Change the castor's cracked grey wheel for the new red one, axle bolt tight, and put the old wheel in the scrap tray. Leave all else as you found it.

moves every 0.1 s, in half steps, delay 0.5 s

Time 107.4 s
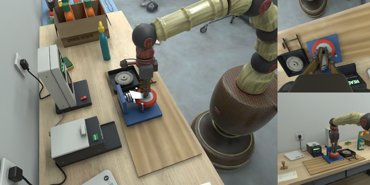C550 R502659387501600501508500400009e599578422

R502498501500618500500
R502498501500618500500
R502498501500618500500
R502498501500618500500
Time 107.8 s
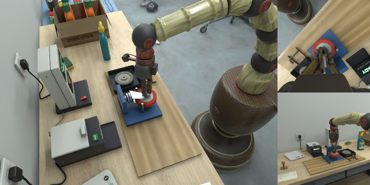C550 R501659387501600501444501417009e600578422

R502498501500618500500
R502498501500618500500
R503498499500618500500
R503498499502618501500
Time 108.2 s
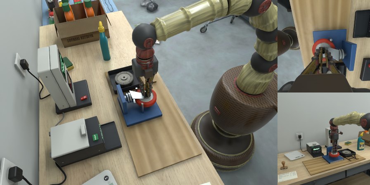C550 R501659387501600501400501491009e599578423

R503498499502618501500
R503498499500618500500
R501498498499618502500
R501498498499618502500
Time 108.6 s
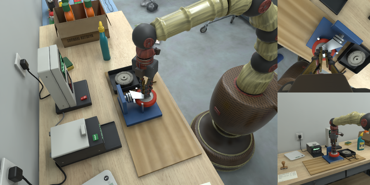C550 R501659387501600501430500572009e599578423

R501498498499618502500
R501498498500618500500
R501498498500618500500
R500498500499618502500
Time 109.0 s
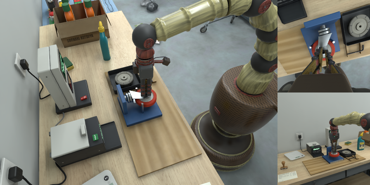C550 R502659387501600501512499599009e599578422

R500498500501618503500
R500498500501618503500
R500498500499618502500
R500498500499614502500
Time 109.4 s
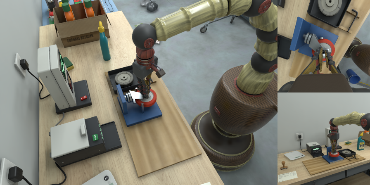C550 R502659387502600501584498553009e599578422

R500498500500594500500
R499498502500568500510
R499498502499538502500
R499498502501510503500
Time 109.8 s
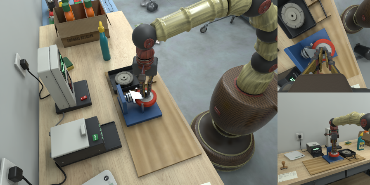C550 R502659387501600501595499468009e599578422

R499498502500478500500
R499498502500450500500
R503496503500418500500
R505494504498394499500
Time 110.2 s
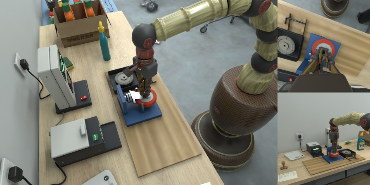C550 R502660387502600500558499419008e599578422

R503496503498384499500
R501496503498382499500
R501498503498382499500
R501496503498382499500
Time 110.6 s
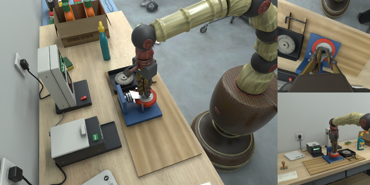C550 R501660387501600501575500434019e599578422

R501496503500382500500
R501496503500382500500
R501498503498382499500
R501498503498382499500
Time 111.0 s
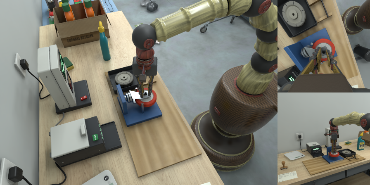C550 R501660387501600501599499515019e599578422

R501496503498382499500
R503496503500382500500
R503496503500382500500
R502498501498382499500
